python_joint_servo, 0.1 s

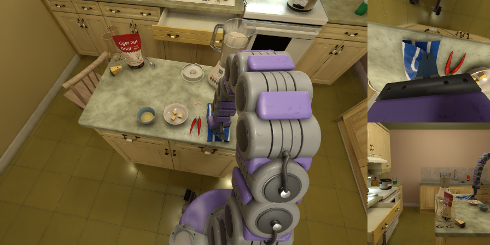R joints -18 13 -1 30 2 7 -12, 441 130 1025, 0 -2 -100, -48 88 -1, 2. Torso joints 253. Base. Camera 36 163 1784, 46 16 -87, 32 -95 0
arm.servo_j([-0.307, 0.230, -0.019, 0.524, 0.041, 0.120, -0.209])
arm.gripper.move(0.002)
torso.move(0.253)
base.move(0.000, 0.000, 0.000)

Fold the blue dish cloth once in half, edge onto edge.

arm.servo_j([-0.337, 0.247, -0.019, 0.530, 0.056, 0.094, -0.193])
arm.gripper.move(0.000)
